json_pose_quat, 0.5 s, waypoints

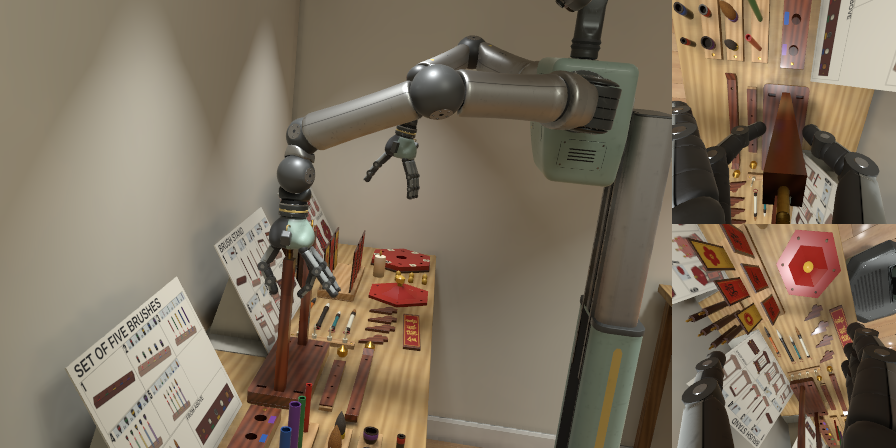R 484 -261 361, 17 1 -99, -93 34 -16, 126, tips 0 -75 145, 23 74 147, 0 74 147, -23 74 147. L 629 411 254, -3 13 -99, 100 0 -3, 39, tips 0 30 145, 23 -97 134, 0 -27 147, -23 -96 134. Base. Camera 366 1711 743, 13 -96 -25, -98 -16 9
{"right": {"position": [0.484, -0.261, 0.361], "rotation": [0.071, -0.573, 0.815, -0.046], "gripper": 0.126, "thumb": [0.000, -0.075, 0.145], "index": [0.023, 0.074, 0.147], "middle": [0.000, 0.074, 0.147], "ring": [-0.023, 0.074, 0.147]}, "left": {"position": [0.629, 0.411, 0.254], "rotation": [0.056, -0.706, -0.705, -0.035], "gripper": 0.039, "thumb": [0.000, 0.030, 0.145], "index": [0.023, -0.097, 0.134], "middle": [0.000, -0.027, 0.147], "ring": [-0.023, -0.096, 0.134]}, "base": [0.000, 0.000, 0.000]}

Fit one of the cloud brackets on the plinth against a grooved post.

{"right": {"rotation": [0.072, -0.573, 0.815, -0.046]}, "left": {"position": [0.628, 0.410, 0.349], "rotation": [0.055, -0.703, -0.708, -0.036], "thumb": [0.000, 0.031, 0.145], "index": [0.023, -0.103, 0.129], "middle": [0.000, -0.029, 0.147], "ring": [-0.023, -0.102, 0.130]}}
